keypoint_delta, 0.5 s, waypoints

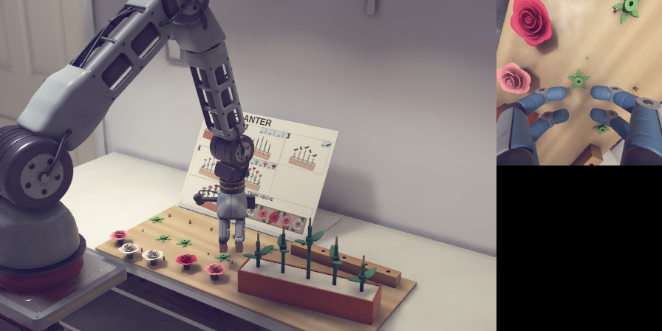R -40 761 1395, -1 100 0, 5 0 100, 31, tips 18 -24 131, 18 23 130, -18 23 131, -18 -23 130. Base. Camera 802, 0 37 93, 100 0 0

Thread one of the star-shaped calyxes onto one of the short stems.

R499534500504501503504501494t500500500i500500500m500500500r500500500 B500500500
